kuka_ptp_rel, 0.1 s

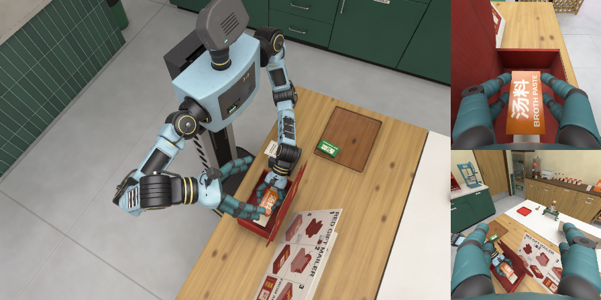R joints 44 80 9 104 -56 81 -109, 429 -315 1404, 58 72 -38, 78 -63 2, 112, tips 19 -66 131, 19 66 131, -19 66 131, -19 -66 131. L joints 15 5 -52 96 38 -56 60, 379 -172 885, 15 -75 -65, -98 -20 0, 43, tips 19 30 131, 19 -30 131, -19 -33 131, -19 33 131. Torso joints 768. Base. Camera 619 -513 2088, -39 30 -87, 75 65 -11

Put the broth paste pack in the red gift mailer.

R: PTP_REL {A1 -0.08, A2 -0.05, A3 0.09, A4 -0.05, A5 -0.03, A6 0.05, A7 -0.04}
L: PTP_REL {A1 -0.13, A2 -0.26, A3 -0.21, A4 -2.00, A5 0.53, A6 1.58, A7 -1.27}
L: GRIP(43.5)
L: SET_middle({middle_x 0.0, middle_y 1.1, middle_z 0.0})
